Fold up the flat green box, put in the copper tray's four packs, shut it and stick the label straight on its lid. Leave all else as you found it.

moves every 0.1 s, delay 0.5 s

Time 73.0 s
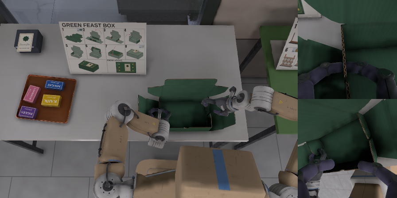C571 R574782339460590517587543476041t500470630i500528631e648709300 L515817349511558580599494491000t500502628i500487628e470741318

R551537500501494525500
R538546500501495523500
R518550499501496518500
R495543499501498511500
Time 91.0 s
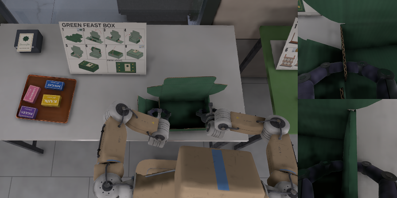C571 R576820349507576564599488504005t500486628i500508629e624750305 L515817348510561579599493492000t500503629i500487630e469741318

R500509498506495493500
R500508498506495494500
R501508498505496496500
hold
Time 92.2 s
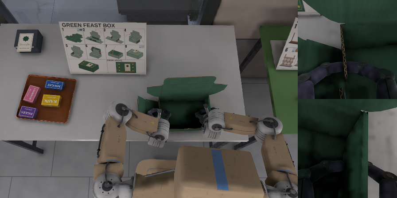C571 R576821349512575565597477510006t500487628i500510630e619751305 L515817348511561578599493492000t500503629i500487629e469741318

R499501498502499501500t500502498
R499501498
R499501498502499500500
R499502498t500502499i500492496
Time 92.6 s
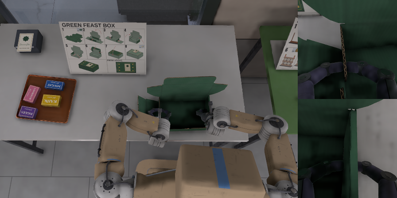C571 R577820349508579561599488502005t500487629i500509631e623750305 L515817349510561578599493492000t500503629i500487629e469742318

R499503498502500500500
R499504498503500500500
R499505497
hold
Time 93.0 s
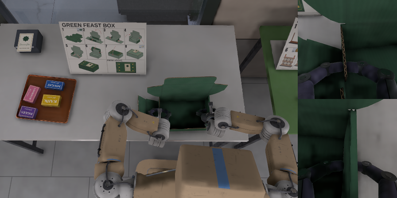C571 R576820349507578563599489503005t500487628i500509631e624751304 L515817348510561578599493492000t500503629i500487630e469742318

hold
R499506498504499501500i500493496
R499506498504499502500t500501500i500493497
R500507497504499502500i500493497
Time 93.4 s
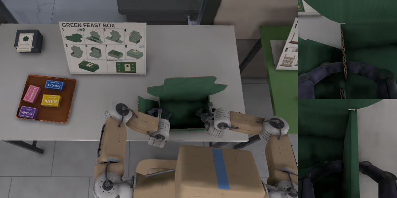C571 R576821349508577563599488502005t500488628i500509631e623751304 L515817348510561578599493492000t500503629i500487630e469741318

R500508497505499502500t500499500
R500509497i500494497
R500510497506498500500i500494498
hold
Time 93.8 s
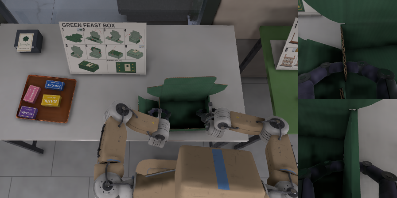C571 R576821349507577563599489502005t500488628i500510630e624751304 L515817348510561578599493492000t500503629i500487630e469741318

R503509496506496498500
hold
Rt500500501 Lt500495497
hold
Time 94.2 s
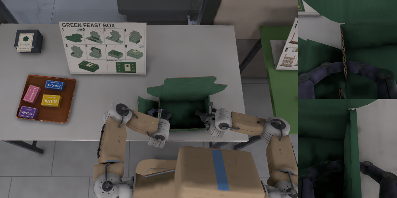C571 R575821349506577564600492500009t500487628i500512630e625751303 L515817348511561578599493492000t500503629i500487630e469741318

R501499499500500500500 L501499499500500500500
hold
hold
hold
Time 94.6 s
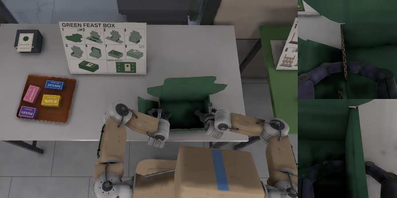C571 R575822350506576565600493498011t500487628i500514631e624752303 L515817348511561578599493492000t500503629i500487629e469741318

hold
hold
R500503496505495501500
R502507494508492500500
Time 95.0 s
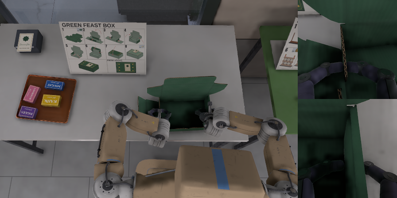C571 R576822350508577563600492497009t500487629i500513632e623753303 L515817348510562578599493492000t500503629i500487629e469742317

R504508493
L501499500
R506506493503493497500
R505502494
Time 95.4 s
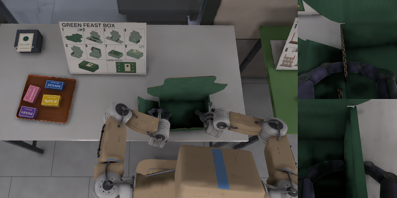C571 R575822350507575565600492498010t500487629i500514632e624752303 L515817348510561578599493492000t500503629i500487629e469742317

R501499499500500500500 L501499499
Rt500499501
L501499499
hold
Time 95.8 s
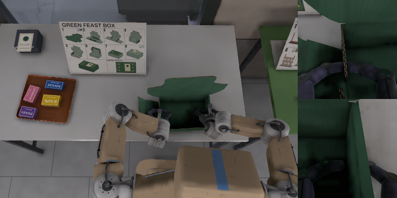C571 R575824349506575566600495496012t500487629i500516633e626753302 L515817348511561578599493492000t500503629i500488629e469742318

R499499498
hold
R499498498t500498501i500493496
R499497498t500495502i500500497
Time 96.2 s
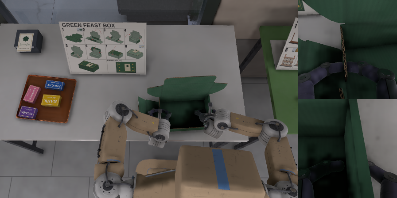C571 R575824350508576564600494495011t500487628i500515633e624754302 L515817348510562578599493492000t500503629i500487629e469742317

R499496498t500494502i500504498
R499495498t500494502i500504498
R500491498t500495502i500503498
R501488498500499501500t500496501
R502487499498495501500t500497501
R503487500497491502500i500500499
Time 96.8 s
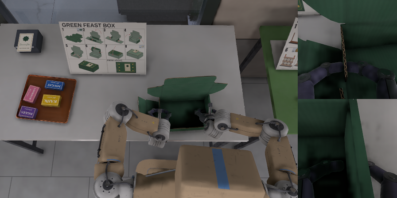C571 R575824350507576564600495495014t500485629i500516633e625754302 L515817348510561578599493492000t500503629i500487629e469742317

R504489499497491504500t500500501i500498498
R504491498498493506500t500503499i500496498 Li500507496
R503493497499495506500t500506497i500490496
Rt500509495i500482493
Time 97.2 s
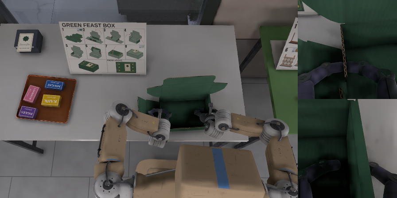C571 R575821350506576565600495496025t500480630i500521631e626753302 L515817348511561578599493492000t500503629i500488629e469742317

Rt500512494i500474488
Rt500511494i500470485
Rt500506497i500472485
Rt500502500i500473486
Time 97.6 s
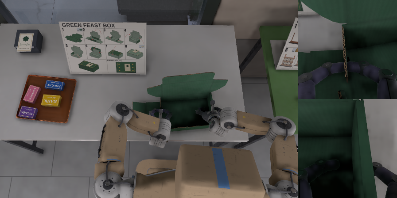C571 R576818350499578563600498504030t500480630i500527631e632749303 L516817348511561578599493492000t500505629i500489629e469743317

R497496495499496504500t500498502i500476487
R497497495499497502500t500492504i500484492
R496499495500500501500t500481505i500498497
R494502495502503501500t500478506i500507500
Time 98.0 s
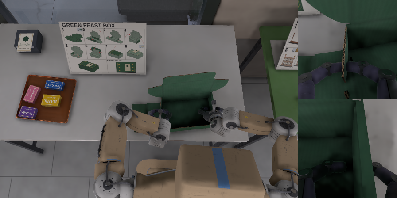C571 R577818351500578563600497504014t500494623i500525631e631749303 L516817348511561578599493492000t500504629i500489629e469743317

R494505495503505501500t500482505i500509500
R497506497503504501500t500490502i500509500
R498505498t500494501i500504500
R499503499t500496501
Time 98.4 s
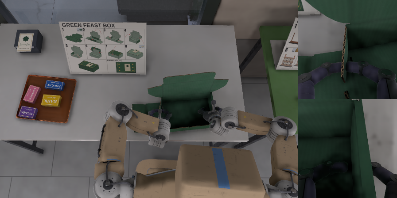C571 R577819350502578563600495502017t500489626i500523631e628750303 L515817348511561578599493492000t500503629i500488629e469742317

R498502499t500497501
Rt500498499
R497500499t500499499
hold
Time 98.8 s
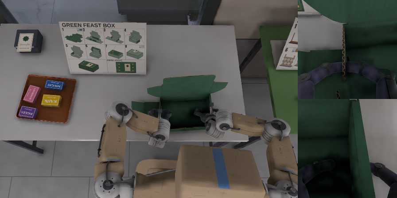C571 R576822349505575566600496496046t500469631i500532631e626753302 L515817348511561578599493492000t500503629i500488629e469742317

Rt500501500
Rt500502500 Lt500494496
hold
L501499498
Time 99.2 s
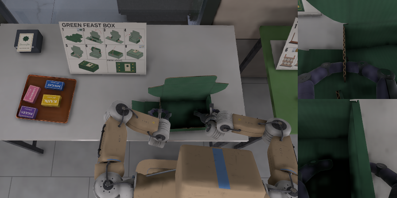C571 R575822349505575566600497497049t500466631i500532630e626753302 L515817348510561578599493492000t500503629i500488629e469742317

R497498499 L502500498500500498500
R496497499 L504501498501499496500
R496495500 L504501497502498498500
R497493500 L502501497501496501500e496527489
R498491500 L501501497500496503500
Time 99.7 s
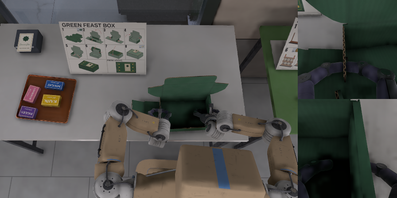C571 R575823349504575566600497497048t500468630i500532630e626753302 L515817348510561578599493492000t500503629i500488629e469742317

R498490500 L499501497500496503500e494532484
R499490500 L500501497501497503500
R500492500500501499500 L499501497501498502500
R500495500 L500501497501499501500
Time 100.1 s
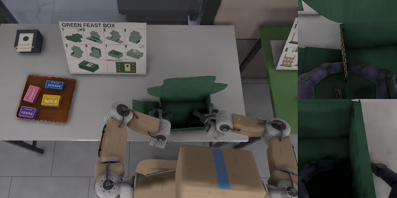C571 R574821349504575566600497497048t500468630i500532630e626753302 L517817348509560579600492495000t500503629i500487629e468747316

R500497499
hold
hold
hold
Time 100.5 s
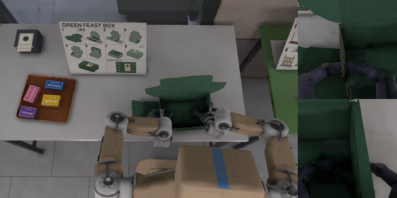C571 R574818349505575566600496496048t500468630i500532630e624754302 L516817348503561579600495500000t500502628i500487629e466758310

hold
Re497490506
R500499498e496486508 L500500497
R500503496500502500500e495494504 L499500498498503499500e495477513
R500507493499503500500 L499500498495506498500
R499508490499504500500 L498499498493507498500
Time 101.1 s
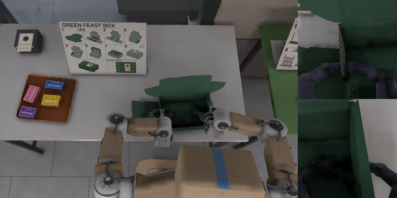C571 R574817349506575566600496496048t500468630i500532630e623754302 L516817348503561579600495500000t500502628i500487629e466758309

R496507488500505500500e483502503 L499499498491507498500
R490507486500504501500e469478515 L500499498490506499500
R497505490500505499500e461459522 L500500498490505499500
R504503496500505498500e469467515 L500500497491504500500
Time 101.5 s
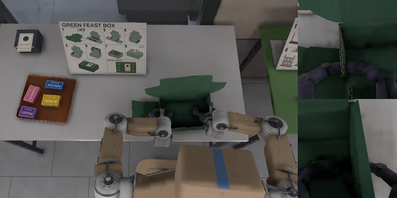C571 R574819348507575566600496495048t500468630i500532630e621752304 L516817348506563578600494497000t500502628i500487629e464750314

R505502498500504498500e482485505 L500500497492502500500
R502503497e490495501 L502499498495501500500
R501503498499501499500e493496501 L502499498497501500500
R500504499496501499500e497494502
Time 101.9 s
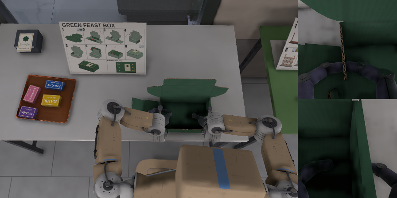C571 R572822344508575565599498490048t500468630i500532630e612745309 L516817348513572568599492490000t500503629i500487629e460737319

R500504499494500499500e500493502
R500504499490500499500e503490503
R500503500487500499500t500499502e505491502
R500503500485501498500
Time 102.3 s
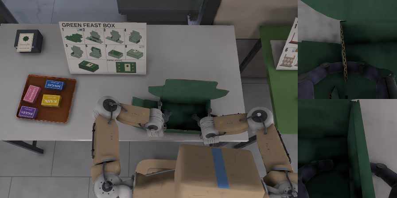C571 R574824343512575565599497486048t500468630i500532630e607740310 L516818348515578561599490488000t500503629i500487629e459734319

R500504499484500497500t500498504
R500504498483500497500
R500502499485500498500
R501502499487500498500t500497504i500499500
